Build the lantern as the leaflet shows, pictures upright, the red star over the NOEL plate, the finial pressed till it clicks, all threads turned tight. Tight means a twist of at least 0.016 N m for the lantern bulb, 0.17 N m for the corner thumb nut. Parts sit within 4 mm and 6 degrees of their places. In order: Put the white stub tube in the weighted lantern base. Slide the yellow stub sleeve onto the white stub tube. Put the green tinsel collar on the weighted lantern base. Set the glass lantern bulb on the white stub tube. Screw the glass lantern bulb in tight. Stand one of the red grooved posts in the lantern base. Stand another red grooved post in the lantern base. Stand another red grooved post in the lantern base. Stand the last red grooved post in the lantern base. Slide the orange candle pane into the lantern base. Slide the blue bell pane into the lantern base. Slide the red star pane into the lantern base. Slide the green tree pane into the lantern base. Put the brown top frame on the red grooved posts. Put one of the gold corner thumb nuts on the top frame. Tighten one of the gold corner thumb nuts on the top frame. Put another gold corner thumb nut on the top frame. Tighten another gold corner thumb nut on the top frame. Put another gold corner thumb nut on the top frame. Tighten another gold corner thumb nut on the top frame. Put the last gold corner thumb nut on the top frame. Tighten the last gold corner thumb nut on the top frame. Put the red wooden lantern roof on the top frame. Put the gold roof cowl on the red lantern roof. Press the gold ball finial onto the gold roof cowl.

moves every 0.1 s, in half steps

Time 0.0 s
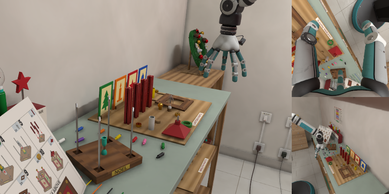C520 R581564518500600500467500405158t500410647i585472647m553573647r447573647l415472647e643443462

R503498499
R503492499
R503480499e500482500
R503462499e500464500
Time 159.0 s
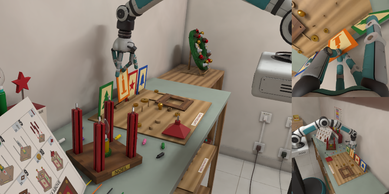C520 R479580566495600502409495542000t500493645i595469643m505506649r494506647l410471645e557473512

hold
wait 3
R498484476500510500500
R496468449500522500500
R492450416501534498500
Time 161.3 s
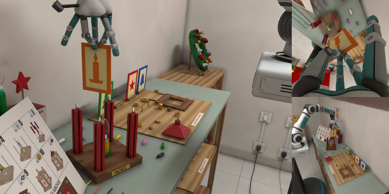C520 R465534457505599513550486585000t500493645i595469643m505506650r494506647l411471645e561447459

R492498383506554506500
R495518420505536503500
R499534462502518501500
R501526491
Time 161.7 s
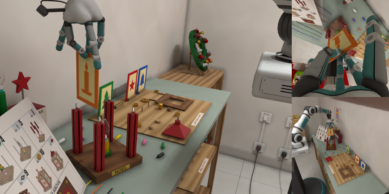C520 R463538439507599515572484568000t500493645i595469643m505506650r494506647l411471645e557453451

hold
hold
R504498500
hold
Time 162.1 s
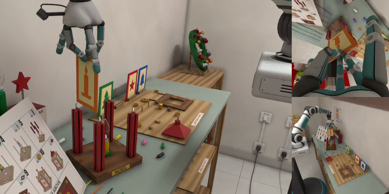C520 R463539439507599515572485568000t500493645i595469643m505506650r494506647l411471645e556453451

hold
R504498505
hold
hold
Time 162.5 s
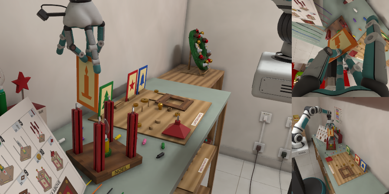C520 R463539439507599515572485568000t500493645i595469643m505506650r494506647l411471645e556453451

hold
Rt499521485m482475478
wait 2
R503514502
R505530503
R504532505
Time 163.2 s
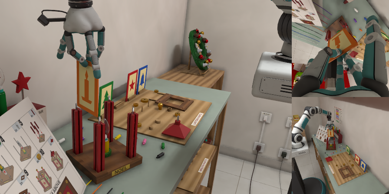C520 R464544439507599515572485568000t500493645i595469643m505506650r494506647l411471645e556454451

R504520505
R503510502
R504504500
R504506500
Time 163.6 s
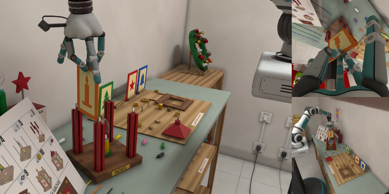C520 R464546439507599515572485568000t500493645i595469643m505506650r494506647l411471645e555455451

R503508502
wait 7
Rt499521485m482474477
hold
hold
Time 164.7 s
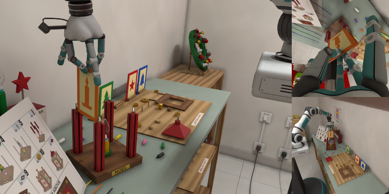C520 R464548439507599515572485568000t500493645i595469643m505506649r494506647l411471645e555455451

R503512499
R502528497503502499500
R502550497
R503566499
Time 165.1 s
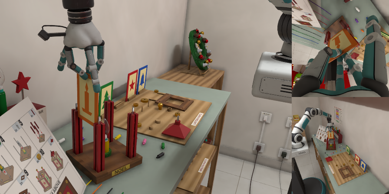C520 R463554439508598516573484567000t500493645i595469643m505506649r494506647l411471645e553458450

R504578500
R503580502
R503582502
R503578502
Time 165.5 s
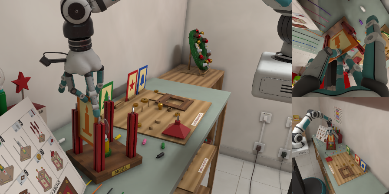C520 R464571439508598516573483567000t500493645i595469643m505506649r494506647l411471645e549464449

R504566500
R503548499
R502534501t499521486m481474477r516482483
R502524501
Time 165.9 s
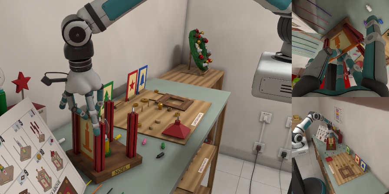C520 R464583439508598516573483567000t500493645i595469643m505506649r494506647l411471645e545470448

R503512502
Rt499521485
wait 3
Rt499521485
Rt499521485
Rt499521485m481473476
Rt499521485
Rt499521485r517482483
Rt499516490m485479484r513486488
Rt500506497m495492495r505495496
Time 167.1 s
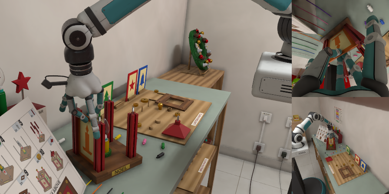C520 R464585439508598516573484567000t500493645i595469643m505506650r494507647l411471645e545471448

Rt500499500m500500499r500500499
Rm501501499r500500499
Rt500499500m501501498r500500499
Rt500499500
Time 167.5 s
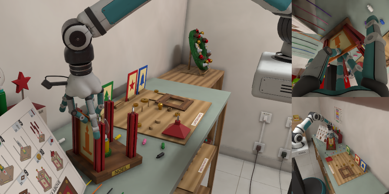C520 R464585439508598516573484567005t500491646i595469643m507508649r493509647l411471645e545471448

Rt500497499m501502498r499502499
Rt500492500i506498496m504506499r497505500l492497496
R503494499t500489500i510497493m505507499r496506500l487496492
R504476500t500493501i513496490m503505499r497505500l484495489
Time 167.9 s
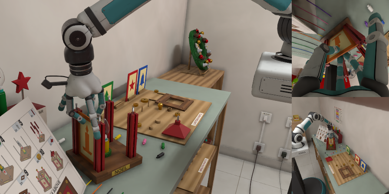C520 R464585439508598516573483567018t500482646i602467639m510513647r490513647l402468641e545471448

R504454500t500498501i512496491l485495489
R503432502i508497493r500501500
R502420501i505498495l494498495
R502428501t500501500i503499497l496499497
